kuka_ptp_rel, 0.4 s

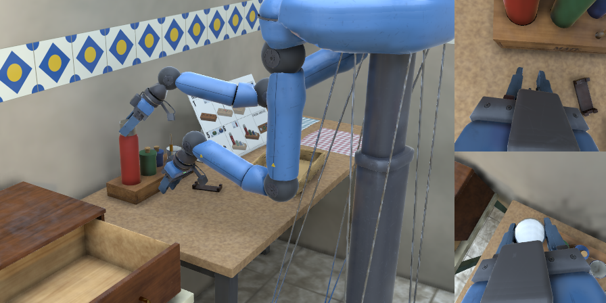R joints -42 53 52 4 -63 -6, 649 315 242, 45 49 -74, 74 -67 0, 56. L joints 7 -7 113 2 -71 -3, 511 261 58, 57 4 -82, 7 -100 0, 32. Torso joints 690. Base. Camera -860 1402 866, 65 -67 -36, -72 -69 0

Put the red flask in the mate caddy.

R: PTP_REL {A1 -0.06, A2 -0.26, A3 -1.25, A4 0.01, A5 1.52, A6 -0.06}
R: GRIP(46.0)
